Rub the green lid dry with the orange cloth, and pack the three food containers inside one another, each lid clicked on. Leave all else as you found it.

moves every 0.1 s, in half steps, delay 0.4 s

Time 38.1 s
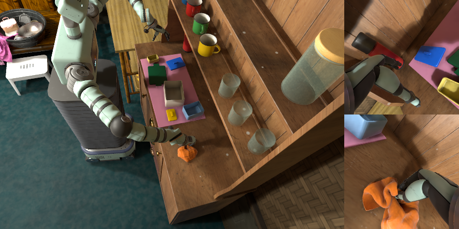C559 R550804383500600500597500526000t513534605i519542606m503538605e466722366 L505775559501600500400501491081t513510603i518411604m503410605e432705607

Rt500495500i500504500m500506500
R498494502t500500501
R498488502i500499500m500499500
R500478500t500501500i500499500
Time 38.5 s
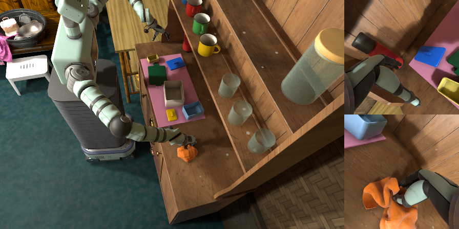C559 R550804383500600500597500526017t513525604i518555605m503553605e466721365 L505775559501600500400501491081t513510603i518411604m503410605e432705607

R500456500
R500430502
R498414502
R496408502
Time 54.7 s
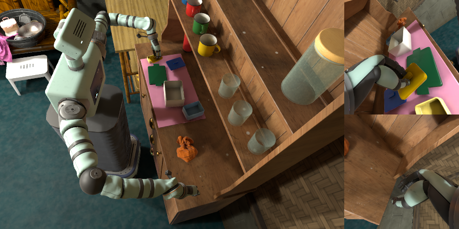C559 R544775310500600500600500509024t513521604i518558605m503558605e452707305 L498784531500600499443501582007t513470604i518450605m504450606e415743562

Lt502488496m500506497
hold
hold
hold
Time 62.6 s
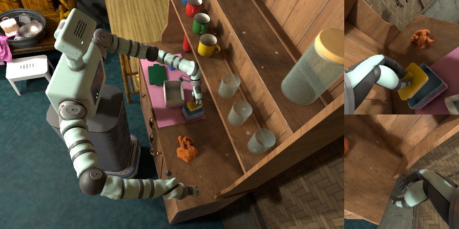C559 R544775310500600500600500509024t513521604i518558605m503558605e451706305 L559780439500600499459501591007t514470605i518450605m503451605e493751503

L500532498504520500500
L500544498502514500500
L498548500
L496546502
L496538502
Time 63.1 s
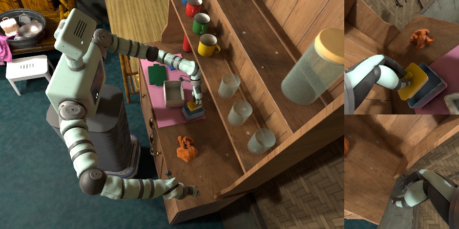C559 R544775310500600500600500509024t513521604i518558605m503558605e451706305 L559782439500600499462501593007t514470605i518450605m503451605e493751502

L496526502
L498514502
L498504502
hold
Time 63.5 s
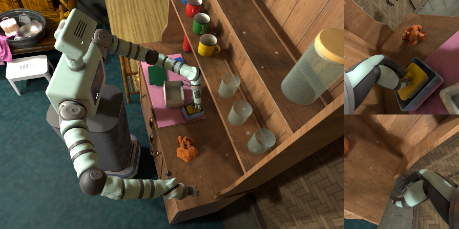C559 R544775310500600500600500509024t513521604i518558605m503558605e451706305 L559792439500600500468500595007t514470605i518450605m503451605e492755499

L498498502
hold
hold
Lt500490497i499505499m500504499
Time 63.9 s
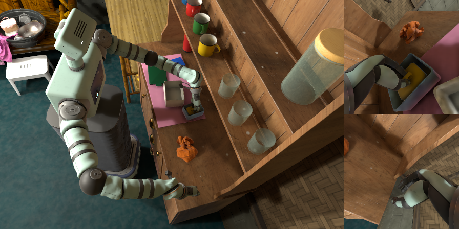C559 R544775310500600500600500509024t513521604i518558605m503558605e451706305 L559797439500600500468500595007t514470605i518450605m503451605e491756498

L498496502t500497499i500502499m500501499
Lt500501500i500499500m500499500
Lt500501500m500499500
Lt500502500i500498500m500498500
L496494502500500498500t500502500i500498500m500497500
L494484502501500492500t500507500i500494500m500494500
L494474504505500484500t499507500i500494500m500494500
L493468513508498475500t499505500i500496500
L488464523508498471500
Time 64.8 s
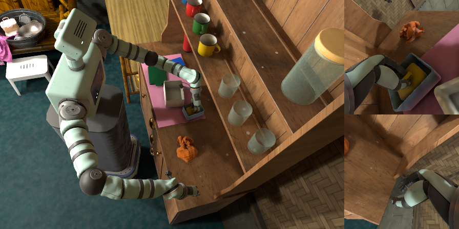C559 R544775310500600500600500509024t513521604i518558605m503558605e451706305 L559797439500600500468500595011t514472605i518448605m503449605e491756498

L482462552502498482500
L477466580500496494500
L474480597
L474492602500496500500
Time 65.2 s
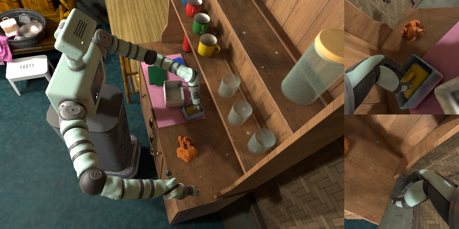C559 R544775310500600500600500509024t513521604i518558605m503558605e451706305 L559792440512599504467500595023t513479605i518442605m503443605e490757503

L474496602
L474498600498496502500e455502562
L472498601498496502500e453500558
L472498603e453494556
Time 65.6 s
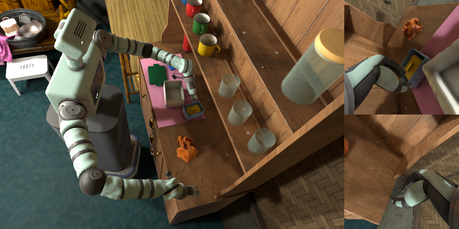C559 R544775310500600500600500509024t513521604i518558605m503558605e451706305 L555786455520598506465502594024t513479605i518442605m503442605e483758518

L474498602500498500500
L474498600500496500500
L474500600500496500500
L474502599500496502500
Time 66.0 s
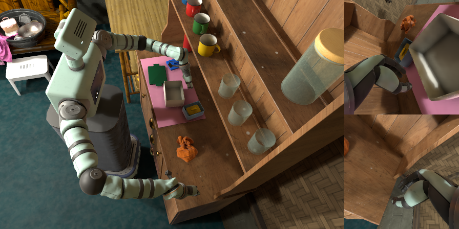C559 R544775310500600500600500509024t513521604i518558605m503558605e451706305 L549786477520598505463503593024t513479605i518442605m503442605e473758533

L474506599498496504500
L474512597497496508500
L476522596497496514500
L478526594496496520500
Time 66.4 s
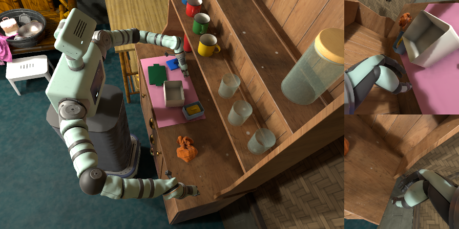C559 R544775310500600500600500509024t513521604i518558605m503558605e451706305 L544786499520598505461503592024t513479605i518442605m503442605e461756545

L479528586496496520500
L482526572495498516500
L488516549497498512500
L492508527501498508500
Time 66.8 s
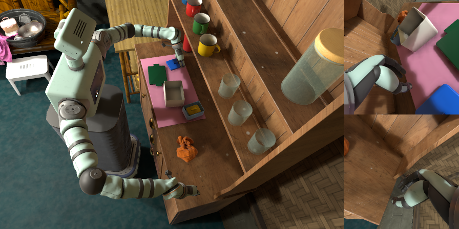C559 R543775310500600500600500509024t513521604i518558605m503558605e452706305 L538789521514599504458503591024t513479605i518442605m503442605e453752552

hold
hold
L498496500
L498496500
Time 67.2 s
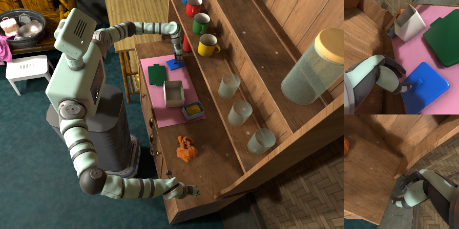C559 R544775310500600500600500509024t513521604i518558605m503558605e452706305 L534795536501600499456501590024t513479605i518442605m503442605e454751552

hold
hold
L498496498
L498496496
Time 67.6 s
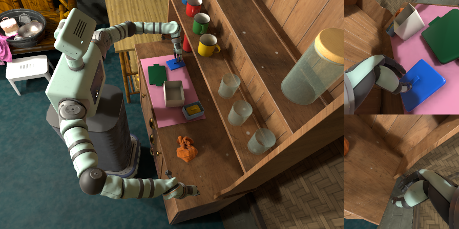C559 R544775310500600500600500509024t513521604i518558605m503558605e452706305 L534796538500600500455500590024t513479605i518442605m503442605e454750552

hold
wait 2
L498516500
L496532500
L496528498
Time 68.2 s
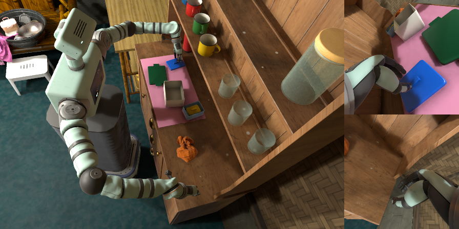C559 R544775310500600500600500509024t513521604i518558605m503558605e452706305 L534795537500600500455500590024t513479605i518442605m503442605e454750552

L498518500
L498512500
L498508498
hold
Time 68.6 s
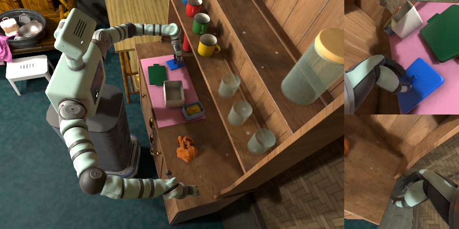C559 R544775310500600500600500509024t513521604i518558605m503558605e452706305 L534800537500600500455500590024t513479605i518442605m503442605e454752551

hold
hold
L498498500t500494500i500503501m500505500
hold
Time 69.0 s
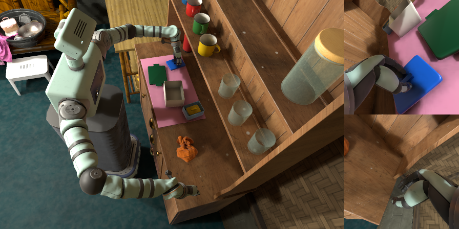C559 R544775310500600500600500509024t513521604i518558605m503558605e452706305 L534803537500600500455500590024t513479605i518442605m503442605e454754550

Lt500494500i500504500m500505500
Lt500494500i500507500m500505500
Lt500499500m500505500
Li500506500m500505500
Li500507500m500506500
Li500507499m500500499
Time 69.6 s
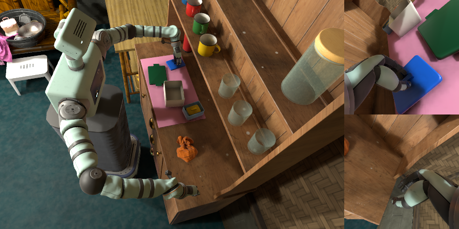C559 R544775310500600500600500509024t513521604i518558605m503558605e452706305 L534803537500600500455500590016t513474605i518444606m503447605e454754550

Lt500497499m500502499
Lt500491498i499503498m500502499
Lt501486496i499506497m500504499
Lt501484495i499508496m501505498
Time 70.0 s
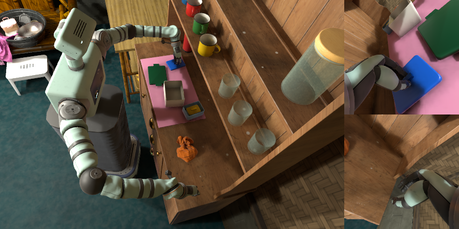C559 R544775310500600500600500509024t513521604i518558605m503558605e452706305 L534803537500600500455500590010t513474605i518451606m503452606e454754550

hold
hold
L498476500494500497500
L498452502490500495500
L496426502483500491500
